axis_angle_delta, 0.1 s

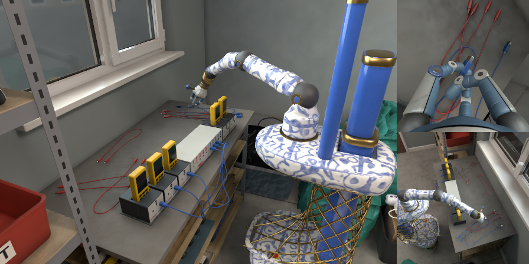R 736 -265 836, 49 11 -87, 25 -97 2, 12, tips 0 -6 143, -18 -10 95, -5 15 147. Base. Camera -63 1135 1501, 42 -78 -47, -89 -46 -4

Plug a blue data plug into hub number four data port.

position: -5.0 -1.9 1.0; rotation: 0.98 0.20 -0.07 7.2; gripper: 1.3; thumb: 0.0 1.9 -1.3; index: 0.0 0.0 0.0; middle: 1.0 -2.5 -1.1
